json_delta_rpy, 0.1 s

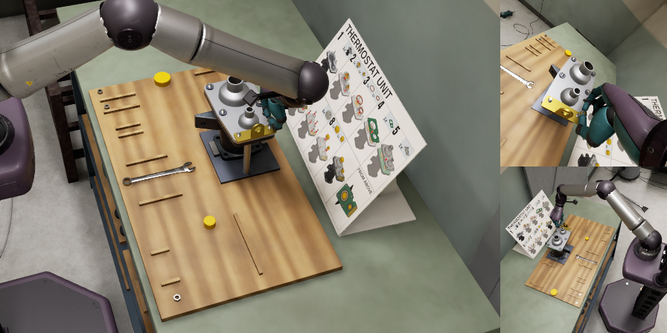R 649 -47 1002, 0 0 -100, 2 100 0, 3, tips 18 34 106, 19 58 108, 6 46 62, -10 42 56, -22 42 51. Base. Camera 175 -1045 2104, 26 61 -75, 94 -35 5

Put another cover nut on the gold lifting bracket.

{"arm": {"position": {"x": 0.1, "y": 0.2, "z": 0.3}, "rotation": {"roll": 0.0, "pitch": -0.2, "yaw": 0.0}, "grip": 0.00, "thumb": {"thumb_x": 0.6, "thumb_y": 1.2, "thumb_z": 0.7}, "ring": {"ring_x": 0.5, "ring_y": 1.1, "ring_z": -0.8}}}
